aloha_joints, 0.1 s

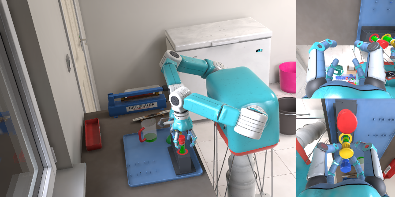R joints 125 16 -84 83 119 -83 134, 355 93 189, 2 -4 -100, 71 -70 5, 35, tips 0 -23 121, 24 0 122, 0 25 122, -23 0 121. L joints 130 87 -99 114 -57 94 5, 376 313 271, 0 0 -100, 70 -71 0, 60, tips 0 37 123, 37 0 123, 0 -37 123, -36 0 123. Torso joints 327. Base. Camera 594 1506 1134, -7 -88 -47, -98 14 -11
[2.273, 1.516, -1.727, 1.996, -0.994, 1.639, 0.092, 0.48, 0.000, 0.037, 0.123, 0.037, 0.000, 0.123, 0.000, -0.037, 0.123, -0.036, 0.000, 0.123, 2.184, 0.274, -1.470, 1.443, 2.077, -1.453, 2.341, 0.27, 0.000, -0.023, 0.121, 0.024, 0.000, 0.122, 0.000, 0.025, 0.122, -0.023, 0.000, 0.121, 0.327, 0.000, 0.000, 0.000]

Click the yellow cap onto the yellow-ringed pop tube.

[2.273, 1.516, -1.727, 1.996, -0.994, 1.639, 0.093, 0.48, 0.000, 0.037, 0.123, 0.038, 0.000, 0.123, 0.000, -0.037, 0.123, -0.036, 0.000, 0.123, 2.196, 0.283, -1.456, 1.430, 2.089, -1.476, 2.332, 0.45, 0.000, -0.036, 0.123, 0.035, 0.000, 0.123, 0.000, 0.035, 0.123, -0.035, 0.000, 0.123, 0.327, 0.000, 0.000, 0.000]
